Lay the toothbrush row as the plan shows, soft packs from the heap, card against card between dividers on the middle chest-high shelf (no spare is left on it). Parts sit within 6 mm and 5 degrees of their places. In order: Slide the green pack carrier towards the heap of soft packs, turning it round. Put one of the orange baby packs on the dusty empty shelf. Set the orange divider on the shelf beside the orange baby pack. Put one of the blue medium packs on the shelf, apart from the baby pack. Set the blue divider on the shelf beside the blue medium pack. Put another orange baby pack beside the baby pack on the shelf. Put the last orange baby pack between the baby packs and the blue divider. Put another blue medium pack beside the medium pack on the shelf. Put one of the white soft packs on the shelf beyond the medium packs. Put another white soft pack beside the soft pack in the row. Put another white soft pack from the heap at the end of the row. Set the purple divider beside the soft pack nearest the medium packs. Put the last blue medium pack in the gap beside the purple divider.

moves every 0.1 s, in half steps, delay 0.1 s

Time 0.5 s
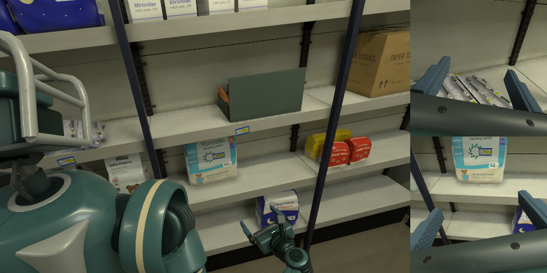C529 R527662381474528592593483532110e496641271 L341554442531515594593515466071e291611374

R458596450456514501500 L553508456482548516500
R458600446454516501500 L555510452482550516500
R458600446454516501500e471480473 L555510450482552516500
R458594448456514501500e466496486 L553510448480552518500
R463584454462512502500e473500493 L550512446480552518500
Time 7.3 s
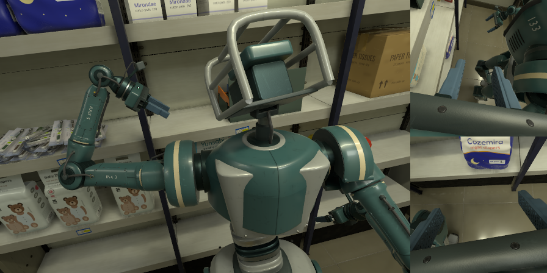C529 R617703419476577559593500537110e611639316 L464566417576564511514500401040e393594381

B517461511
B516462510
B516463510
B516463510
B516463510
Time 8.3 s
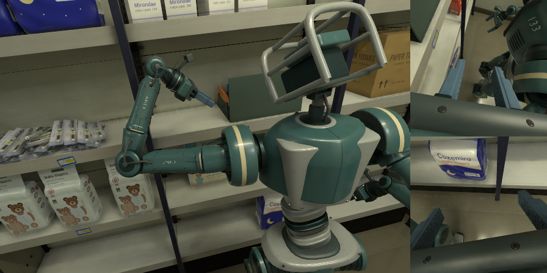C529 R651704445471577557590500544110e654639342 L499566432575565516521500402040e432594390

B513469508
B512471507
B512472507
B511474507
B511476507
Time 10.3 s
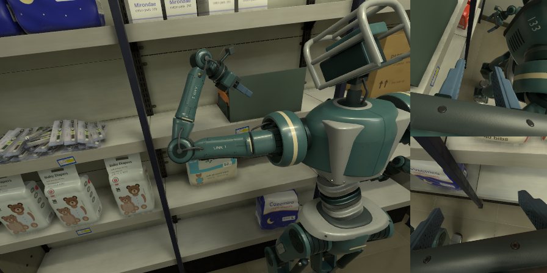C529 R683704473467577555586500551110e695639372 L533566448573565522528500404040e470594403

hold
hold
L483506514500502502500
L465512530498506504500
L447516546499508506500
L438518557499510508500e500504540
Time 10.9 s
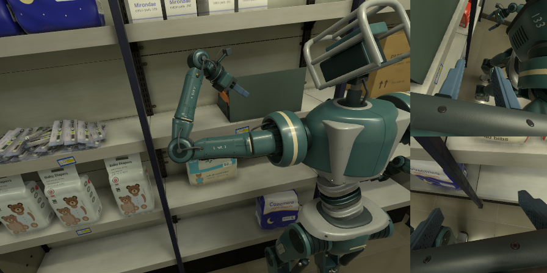C529 R683704473467577555586500551110e695639372 L529568451573566520527500404040e470595405

L439518567497508508500e503496544
L446514576499506506500e506490552
Re500496502 L455510582500504504500e507480547
Re500500502 L464508578500504504500e509478543
L475504561e510480537
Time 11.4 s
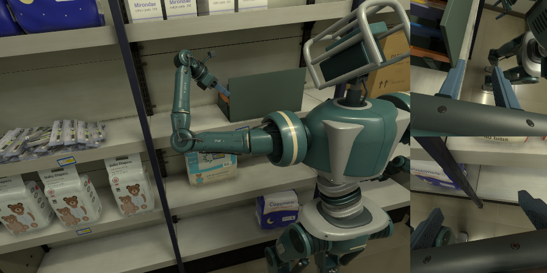C529 R683704473467577555586500551110e695638372 L514572470570570514519500402040e472594418

Re500500500 L483502544500500502500e506482521
L491502523e503490510
Le500494502
hold
hold
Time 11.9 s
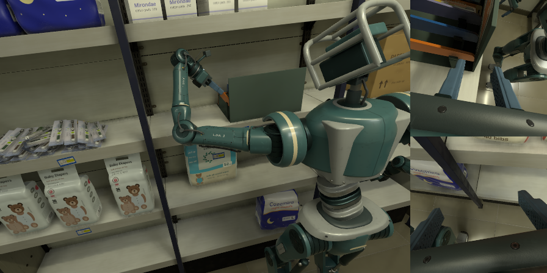C529 R683703473467577555586500551110e695638372 L509572480569571513518500402040e473590424

L520500502
L541500505
L553500508
L555500508500498500500
L555502508
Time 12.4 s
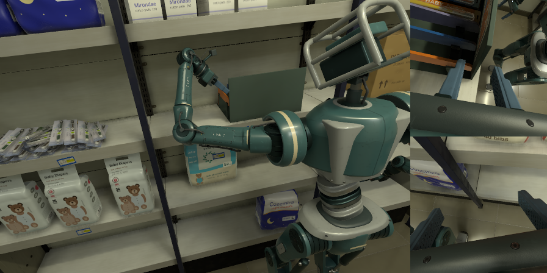C529 R683704473467577555586500551110e695638372 L518572481569571513518500402040e473590426

L549502507
L541502505
L529502505500500500500
L517502504
hold
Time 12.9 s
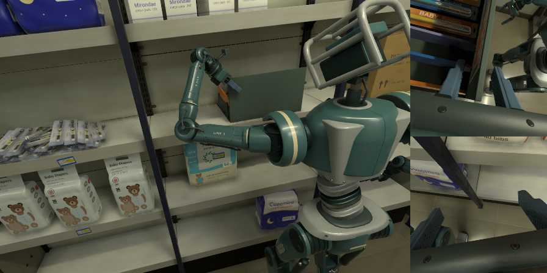C529 R683704473467577555586500551110e695638372 L529573483569571514519500402040e474591429

hold
L498500498500500500460
hold
L500500500
hold
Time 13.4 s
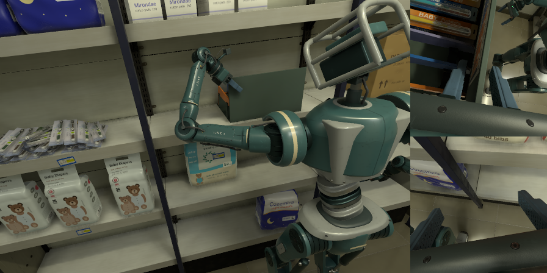C529 R683704473467577555586500551110e695638372 L530573483569571514519500402029e475591429

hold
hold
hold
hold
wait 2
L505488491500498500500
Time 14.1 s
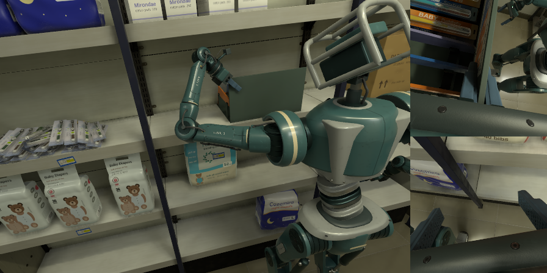C529 R683704473467577555586500551110e695638372 L530573483569571513519500402006e475591429

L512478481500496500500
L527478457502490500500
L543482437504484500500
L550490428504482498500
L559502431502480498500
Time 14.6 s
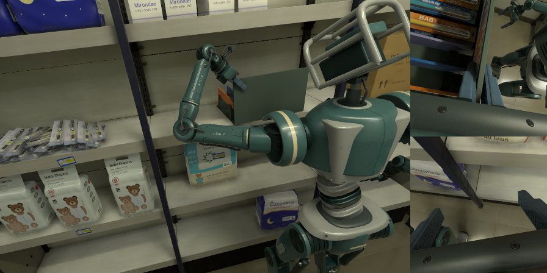C529 R683703473467577555586500551110e695638372 L537569473567571521529500404011e472589422

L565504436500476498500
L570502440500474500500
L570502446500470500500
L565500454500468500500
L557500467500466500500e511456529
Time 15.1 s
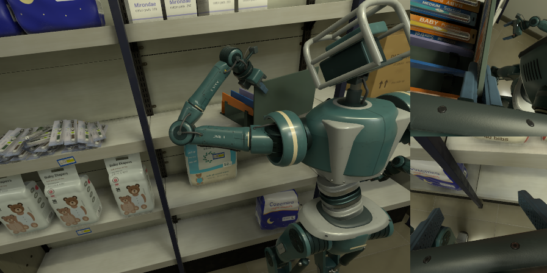C529 R683704473467577555586500551110e695638372 L553570458561571536551500414006e472585417

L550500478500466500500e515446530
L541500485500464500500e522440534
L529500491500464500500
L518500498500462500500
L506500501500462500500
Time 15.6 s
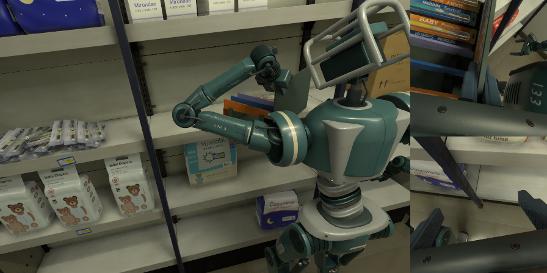C529 R683704473467577555586500551110e695638372 L566570451545571554577500436006e477570425

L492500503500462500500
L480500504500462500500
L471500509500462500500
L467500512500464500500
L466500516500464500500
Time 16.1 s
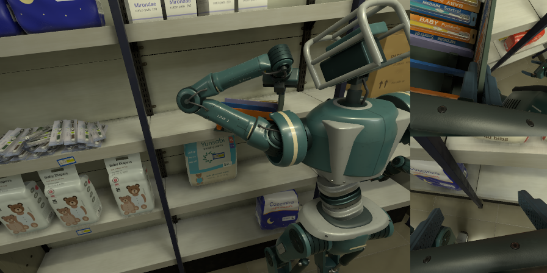C529 R683704473467577555586500551110e695638372 L563570452521571568595500470006e482558426

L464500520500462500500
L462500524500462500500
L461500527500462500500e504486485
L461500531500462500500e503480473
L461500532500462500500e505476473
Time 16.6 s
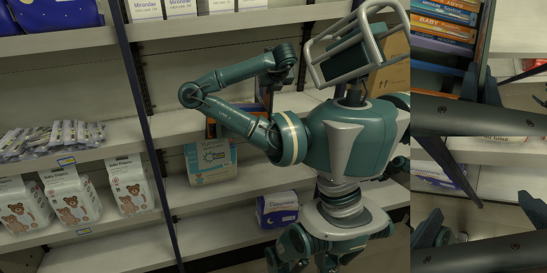C529 R683704473467577555586500551110e695639372 L554570458500571571600500500006e483555424

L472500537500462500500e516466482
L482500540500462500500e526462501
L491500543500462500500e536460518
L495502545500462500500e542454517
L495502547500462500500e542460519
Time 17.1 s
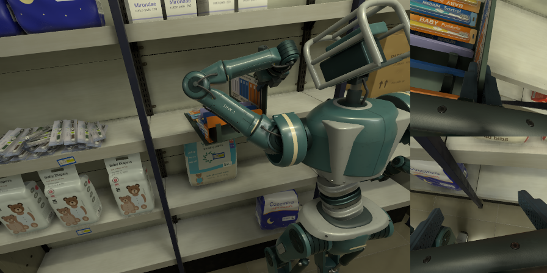C529 R683704473467577555586500551110e695639372 L547570468475571566594500535006e488547423

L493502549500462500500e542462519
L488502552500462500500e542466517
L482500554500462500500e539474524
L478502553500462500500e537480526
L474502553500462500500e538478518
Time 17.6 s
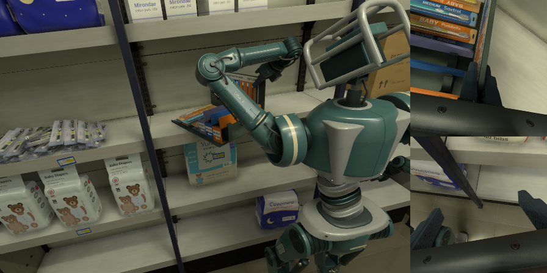C529 R683704473467577555586500551110e695639372 L545570482453571553576500566006e499537428

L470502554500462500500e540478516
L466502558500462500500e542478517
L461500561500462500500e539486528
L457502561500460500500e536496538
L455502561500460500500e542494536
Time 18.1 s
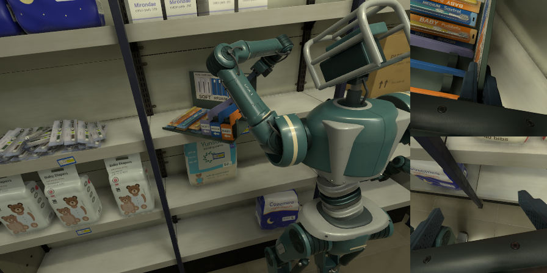C529 R683704473467577555586500551110e695639372 L536570498438571534549500587006e510532434

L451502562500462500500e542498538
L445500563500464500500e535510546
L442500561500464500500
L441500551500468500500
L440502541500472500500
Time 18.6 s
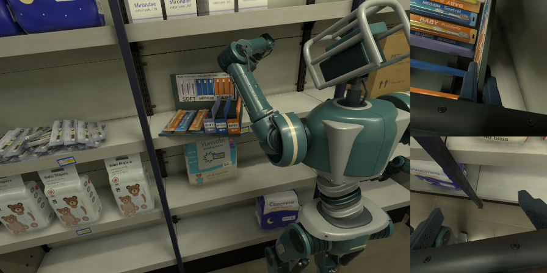C529 R683704473467577555586500551110e695639372 L522570515430570510515500599006e520534445

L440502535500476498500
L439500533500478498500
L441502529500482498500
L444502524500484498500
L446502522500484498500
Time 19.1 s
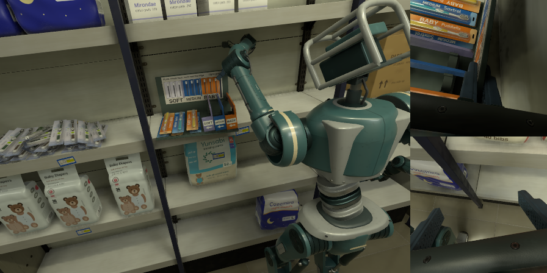C529 R683704473467577555586500551110e695639372 L506570524429570494492500600006e523541456

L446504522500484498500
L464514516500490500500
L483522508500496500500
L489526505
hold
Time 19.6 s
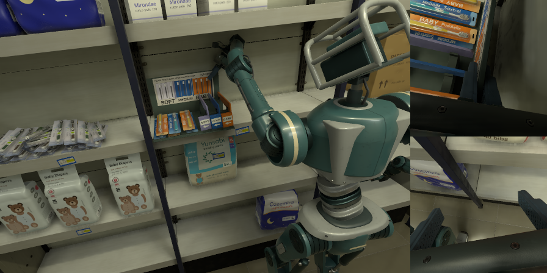C529 R683704473467577555586500551110e695638372 L496570528430570487482500598006e526548463

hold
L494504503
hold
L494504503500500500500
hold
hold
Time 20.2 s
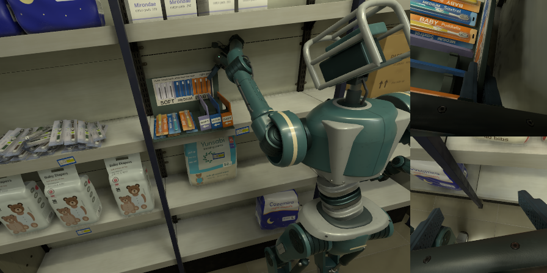C529 R683704473467577555586500551110e695639372 L495570529430570486481500598006e527548463

L500500500500500500500
hold
hold
hold
L500500500500500500528
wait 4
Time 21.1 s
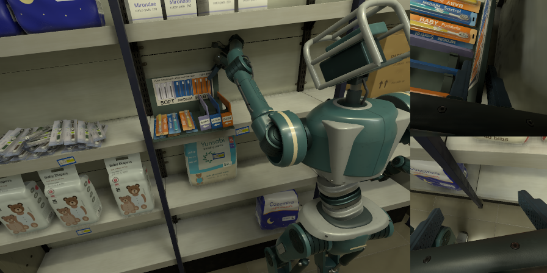C529 R683704473467577555586500551110e695639372 L495570529430570486481500598027e527548463

hold
L502502500
L521510506
L544518511
L572514514
